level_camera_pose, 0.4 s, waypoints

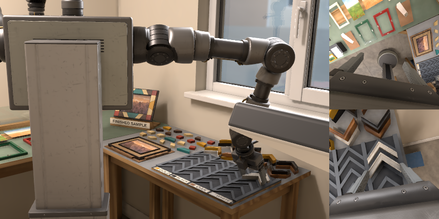R 350 591 1375, 35 89 31, 66 0 -75, 87. L -549 121 1697, 0 100 0, 100 0 8, 110. Base. Camera 619, 0 23 97, 100 -2 0
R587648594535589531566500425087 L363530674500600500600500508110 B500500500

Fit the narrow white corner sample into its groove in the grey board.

R588649594535588531566500425077
